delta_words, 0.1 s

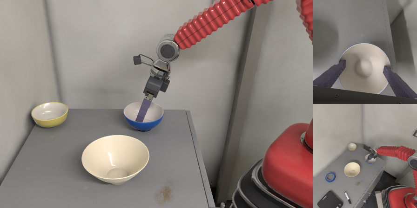R -30 563 896, -30 95 7, 20 -1 98, 112. Camera 626, 2 51 86, 100 -3 0

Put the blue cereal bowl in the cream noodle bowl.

R up 25 near 2 tipaway 0 open 15
